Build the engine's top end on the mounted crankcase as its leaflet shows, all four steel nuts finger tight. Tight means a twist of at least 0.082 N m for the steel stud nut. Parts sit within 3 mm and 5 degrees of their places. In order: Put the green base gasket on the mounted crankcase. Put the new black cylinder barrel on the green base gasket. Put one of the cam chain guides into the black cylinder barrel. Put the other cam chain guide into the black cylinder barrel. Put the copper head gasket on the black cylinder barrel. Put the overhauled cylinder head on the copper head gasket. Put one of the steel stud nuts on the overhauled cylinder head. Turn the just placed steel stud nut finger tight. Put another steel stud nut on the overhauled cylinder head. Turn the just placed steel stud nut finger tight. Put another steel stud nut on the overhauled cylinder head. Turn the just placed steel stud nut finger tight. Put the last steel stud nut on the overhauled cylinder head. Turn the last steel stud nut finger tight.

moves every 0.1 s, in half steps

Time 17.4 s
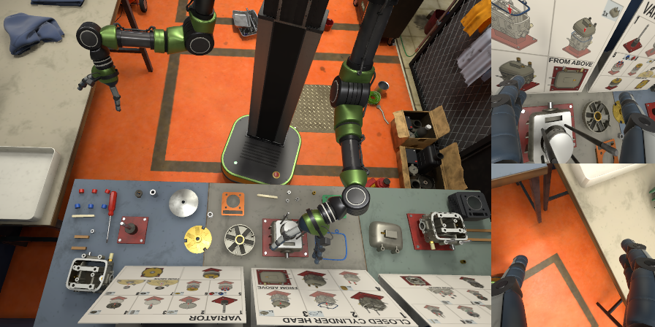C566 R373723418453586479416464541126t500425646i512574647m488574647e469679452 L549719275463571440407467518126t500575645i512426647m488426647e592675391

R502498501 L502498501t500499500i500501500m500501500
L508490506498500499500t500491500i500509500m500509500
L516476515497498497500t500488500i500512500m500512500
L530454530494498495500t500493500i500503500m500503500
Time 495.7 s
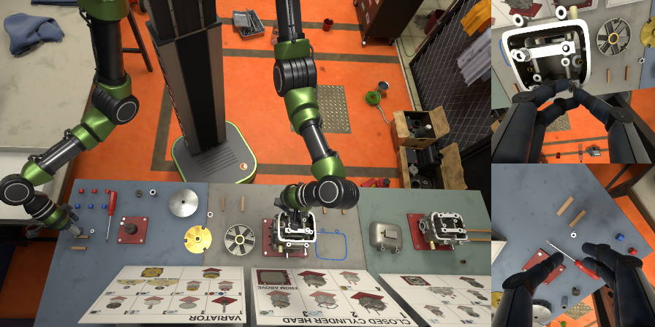C566 R371737299500600500426500567025t500478645i512520647m488520647e412677378 L543707305500600500404500527000t500509644i512486648m488502641e542651384

Lt500506500i500495500m500489502
Lt500509500i500495499m500486503
Lt500510501i500497499m500486503
Lt500505501m500490503
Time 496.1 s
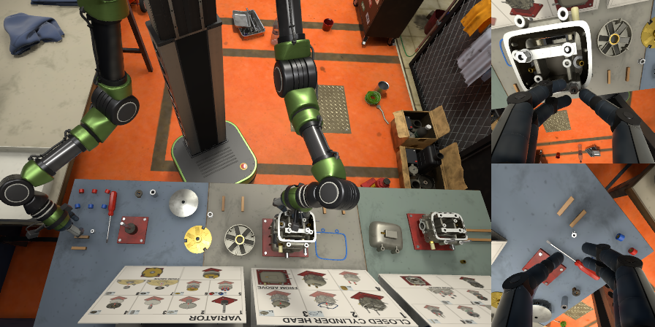C566 R371737299500600500426500567025t500478645i512520647m488520647e412677378 L544708304500600500404500527016t500519644i512482647m488489644e542651384

Lt500501501m500494502
hold
Lm500498501
L499498504500484500500t500499500
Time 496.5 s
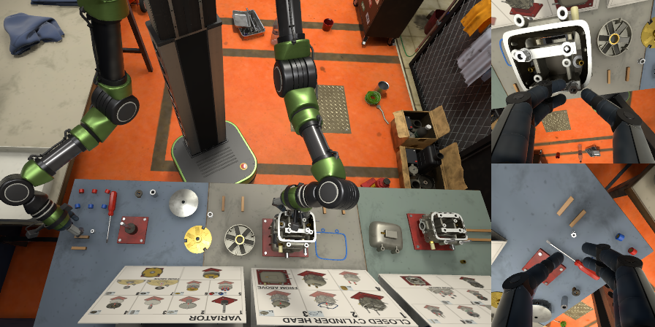C566 R371737299500600500426500567025t500478645i512520647m488520647e412677378 L544708304500600500403500526020t500520645i512482647m488483646e542651384

L497498503500448497500
L495500503500412497500m500499500
L495498503498388499500
L496498502499380502500
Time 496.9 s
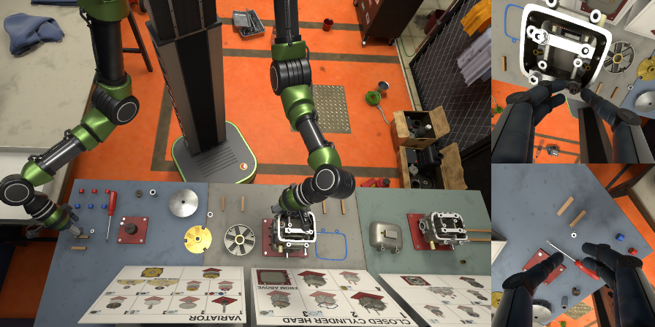C566 R371737299500600500426500567025t500478645i512520647m488520647e412677378 L543708304502600501403502475020t500519645i512482647m488482647e541657391

L496498502499378502500
L496498499499394502500
L496498499497432500500
hold
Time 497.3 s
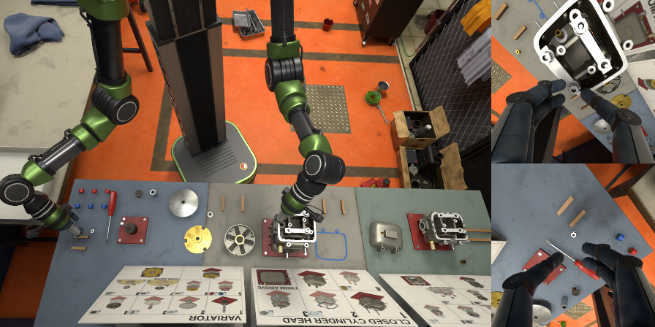C566 R371737299500600500426500567025t500478645i512520647m488520647e412677378 L542707304500600501431501428020t500519645i512482647m488482647e538664399

hold
hold
hold
L503500505499500502500t500495500i500505500m500505500
hold
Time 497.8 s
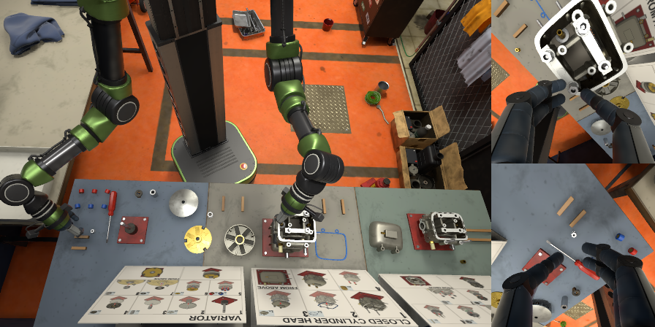C566 R371737299500600500426500567025t500478645i512520647m488520647e412677378 L542708304500600501432501427018t500518645i512482647m488483647e537665400

Lt500495500i500505500m500505500
L502498504498500499500t500495500i500505500m500505500
Lt500495500i500505500m500505500
L502498504498504499500t500501500i500505500m500505500
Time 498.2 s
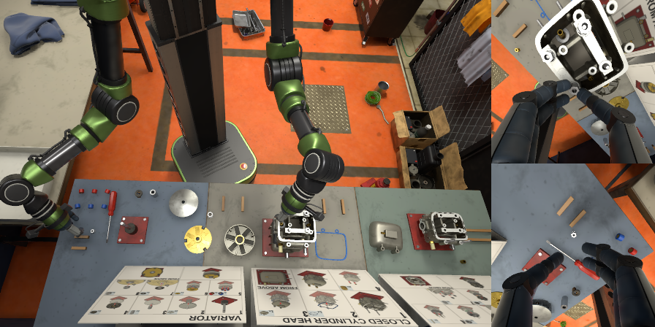C566 R371737299500600500426500567025t500478645i512520647m488520647e412677378 L542708304500600500432500426007t500513646i512489647m488489647e537665401

L503498505500524500500i500506500m500506500
L503500505500548500500i500501500m500506500
L505498504499566502500t500493498i500503499m500502499
L505500504500574503500t500489497i500506497m500503498
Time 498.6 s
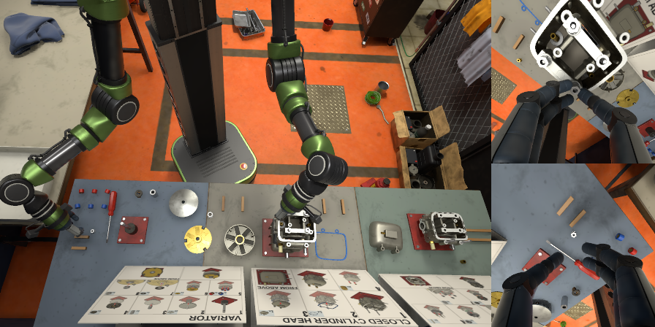C566 R371737299500600500426500567025t500478645i512520647m488520647e412677378 L543708304501600500417500444004t500514646i512491647m488495647e539663398

L505498504502576501500t500489496i500507496m500503497
L505498504500576500500t500492497i500506497
L506500502500574500500t500493498i500506498
L507498501502574501500t500493498i500506498m500502500
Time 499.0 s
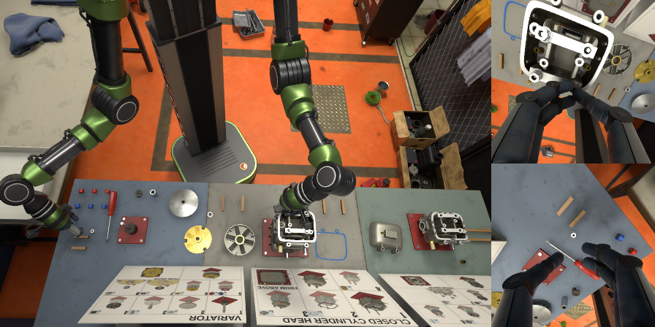C566 R371737299500600500426500567025t500478645i512520647m488520647e412677378 L543708305500600500402500480000t500508644i512492646m488497644e541658392

L506498499502574501500t500494497i500507497m500502499
L506498499502572501500t500493497i500507497
L506498499500550500500
L503498500500526500500
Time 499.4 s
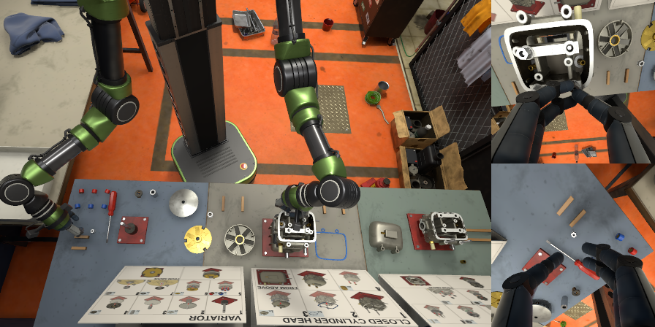C566 R371737299500600500426500567025t500478645i512520647m488520647e412677378 L544708305500600500403499526000t500507644i512492646m488499643e542650384

hold
hold
hold
hold
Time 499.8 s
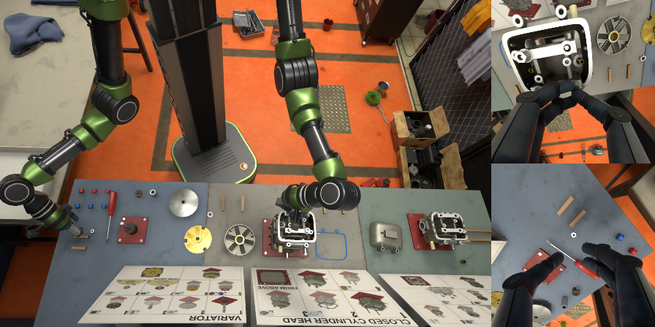C566 R371737299500600500426500567025t500478645i512520647m488520647e412677378 L544708305499600501405499530000t500506644i512493646m488499643e543650384

Lt500499499i500503499m500496502
Lt500507501i500495500m500488503
Lt500513502i500490501m500484503
Lt500513502i500489501m500486502
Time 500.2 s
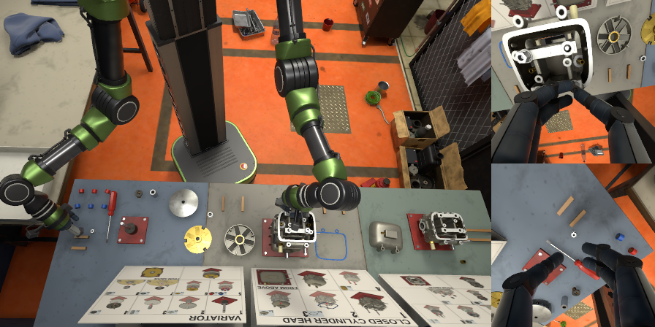C566 R371737299500600500426500567025t500478645i512520647m488520647e412677378 L544708304499600501405499530005t500512644i512489646m488490646e542650383

Lt500510501i500493501
Lt500504500
Lt500501500
L501498506500492500500t500498500
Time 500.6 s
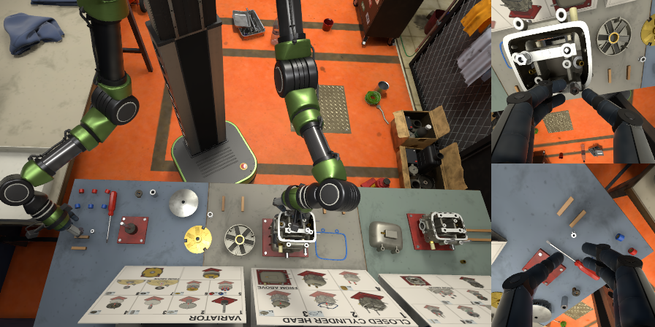C566 R371737299500600500426500567025t500478645i512520647m488520647e412677378 L544708304500600500405500530021t500521645i512482647m488482647e542650383

L498500506498456499500
L496500507498414499500t500499500
L494500508500384500500
L493498505499372502500
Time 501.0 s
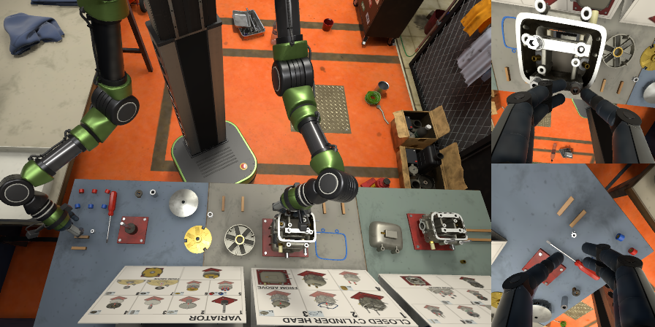C566 R371737299500600500426500567025t500478645i512520647m488520647e412677378 L544708304501600501401501490020t500519645i512482647m488482647e541657391

L493498502499368502500
L493498499497368500500
L493498496497368500500
L494498495497376500500
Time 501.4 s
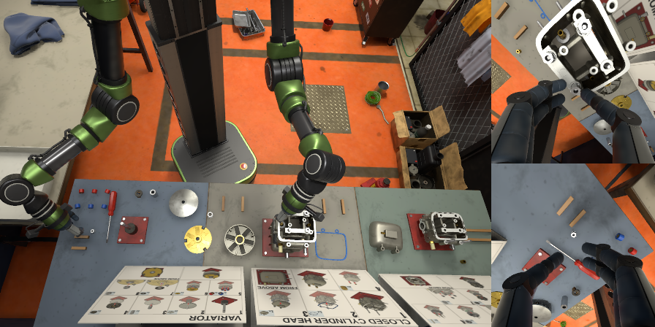C566 R371737299500600500426500567025t500478645i512520647m488520647e412677378 L543708304500600501438501422020t500519645i512482647m488482647e537666401

L497498497497412500500
hold
L500498503
hold
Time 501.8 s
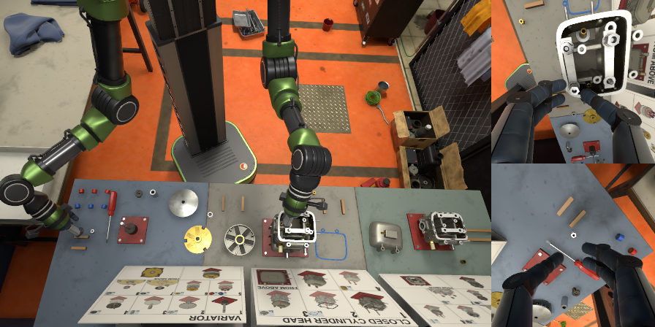C566 R371737299500600500426500567025t500478645i512520647m488520647e412677378 L542708303500600500471500404020t500519645i512482647m488482647e534668405

L500498503498500499500
hold
hold
L507498504500500500500
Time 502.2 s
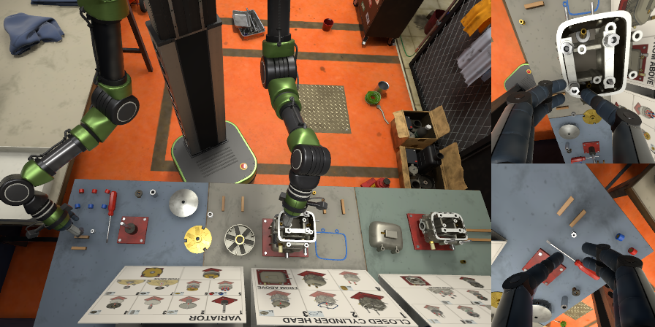C566 R371737299500600500426500567025t500478645i512520647m488520647e412677378 L542708303500600500472500404020t500519645i512482647m488482647e534668405

L516498506
L513496513
L503496521
L495496525
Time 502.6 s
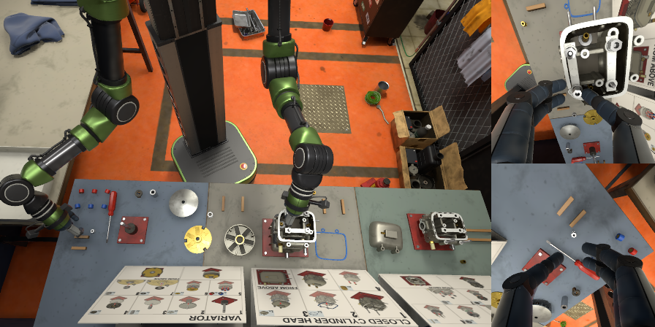C566 R371737299500600500426500567025t500478645i512520647m488520647e412677378 L543707305500600500472500404022t500521646i512482647m488482647e535668406

L494498523
L495500522t500495499
L498500519
L502502517t500493498
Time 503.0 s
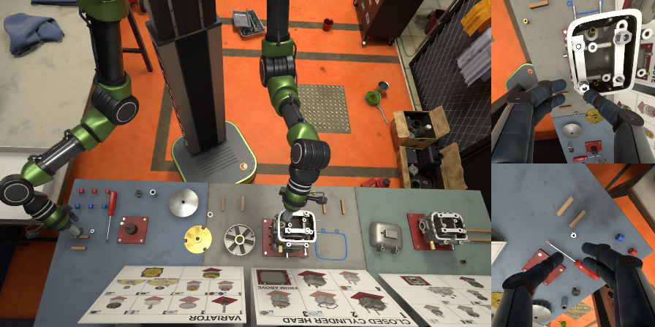C566 R371737299500600500426500567025t500478645i512520647m488520647e412677378 L542707307500600500472500404024t500524647i512482647m488482647e534670408

L506502518t500492498
L512502517t500491498
L514502517
L520500514t500493498
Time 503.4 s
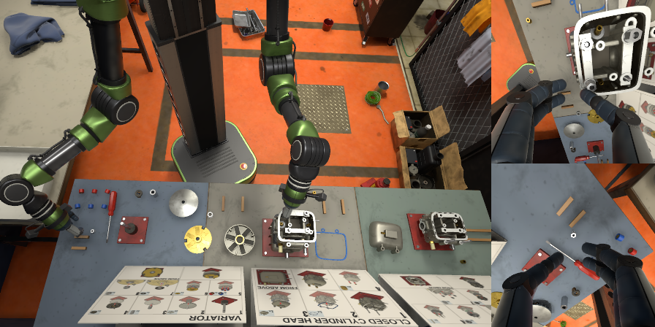C566 R371737299500600500426500567025t500478645i512520647m488520647e413677378 L542708310500600500471500404017t500517645i512482647m488482647e534671410

L522500508t500497499
L522500502
L518498497t500503501
L513498490t500505501
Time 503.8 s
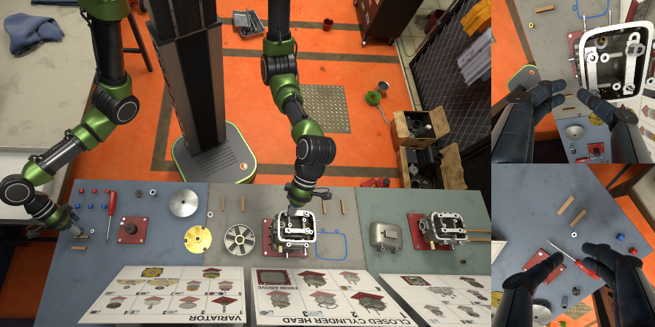C566 R372737299500600500426500567025t500478645i512520647m488520647e413677378 L546708310500600500472500404015t500514644i512482647m488482647e535671410

L509498486
L504498485t500506502
L500500487t500507502
L495500488t500508503
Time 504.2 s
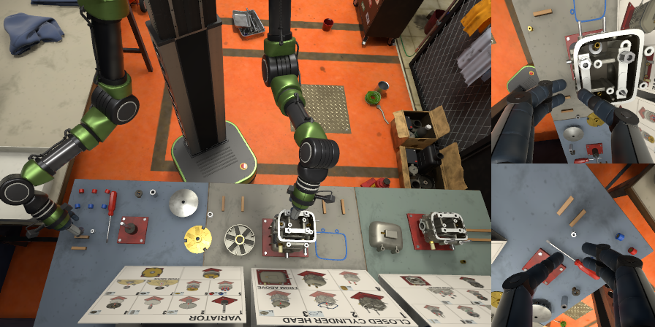C566 R372737299500600500426500567025t500478645i512520647m488520647e412677378 L548707308500600500472500404015t500515644i512482647m488482647e536669408

L490500490t500509503
L486498491500500500500t500510503
L484498494t500509502
L482498500t500506501
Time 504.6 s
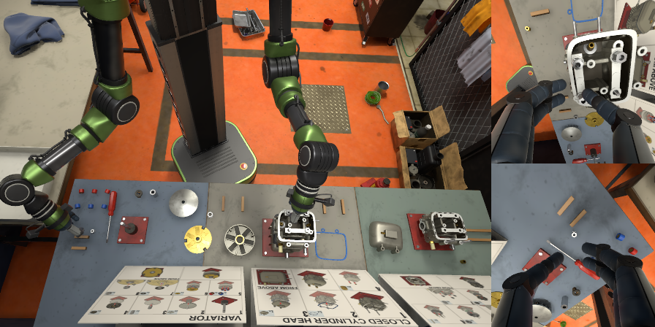C566 R372737299500600500426500567025t500478645i512520647m488520647e412677378 L547707306500600500472500404024t500523647i512482647m488482647e536669406

L482498506t500502500
L485498509t500499499
L488498511t500497499
L491498511t500495499
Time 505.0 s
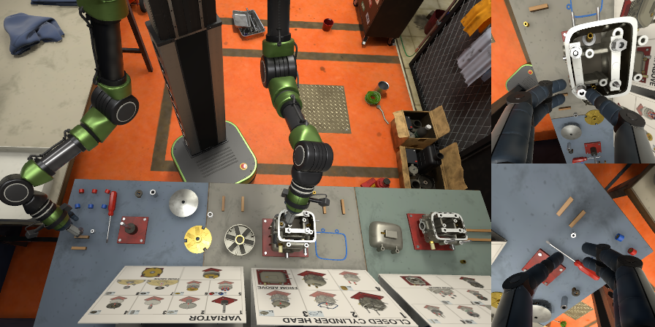C566 R371737299500600500426500568025t500478645i512520647m488520647e412677378 L543707306501600500472500404026t500526647i512482647m488482647e535669407

L491500514t500494499
L493500515t500493499
L496502517t500492498
L500502518t500490498
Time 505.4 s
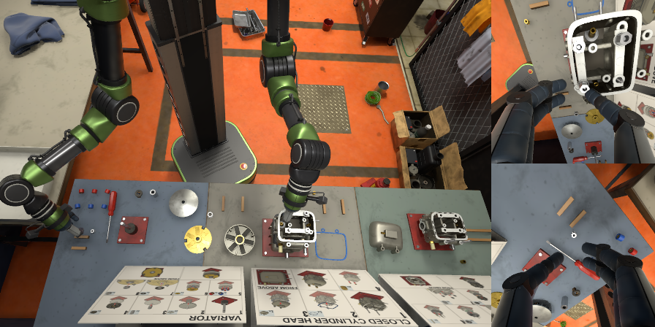C566 R371738298500600500426500567025t500478645i512520647m488520647e412677378 L542707307500600500472500404026t500526647i512482647m488482647e534670408

L505502519t500489497
L512502517t500489497
L517500514
L518500510t500498500
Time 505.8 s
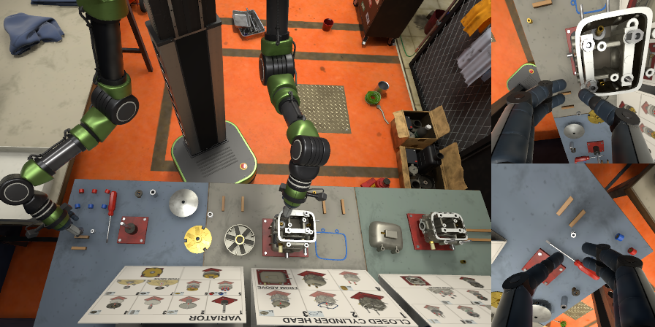C566 R371737299500600500426500567025t500478645i512520647m488520647e413677378 L543708310500600500472500404016t500515644i512482647m488482647e534671410

L521498506
L517498501t500503501
L517498496t500505501
L512498492t500505501
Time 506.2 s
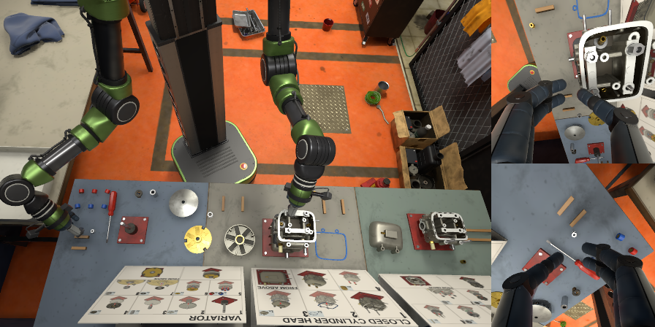C566 R372737299500600500426500567025t500478645i512520647m488520647e412677378 L546708310500600500472500404015t500514644i512482647m488482647e535671410

L510498488t500506502
L506500487t500506502
L501500486t500507502
L496502486t500508502
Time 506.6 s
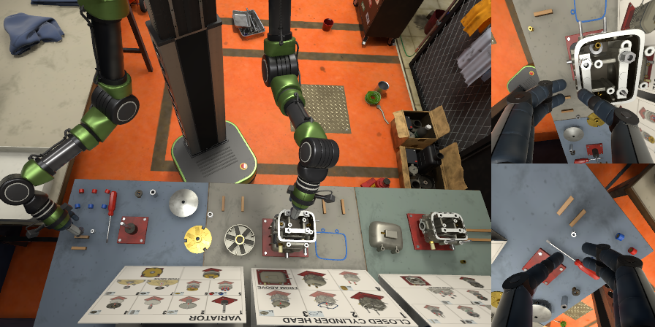C566 R372737299500600500426500567025t500478645i512520647m488520647e412677378 L548707308501600500472500404015t500515644i512482647m488482647e536669408

L490500487t500509502
L486500491t500510503
L483498496t500508502
L482498500
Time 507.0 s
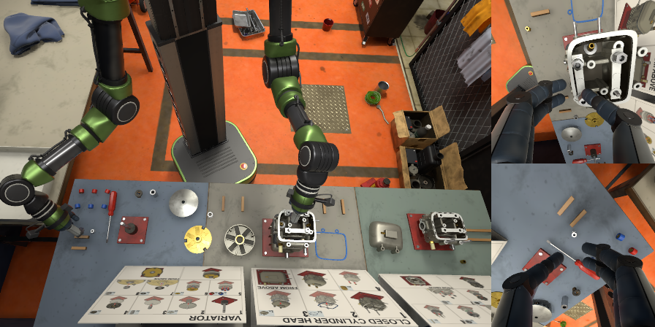C566 R372737299500600500426500567025t500478645i512520647m488520647e412677378 L547707306501600500472500404023t500522646i512482647m488482647e536669406

L480498502
L486498499t500499500
L489500491t500497500
L495502491t500496499
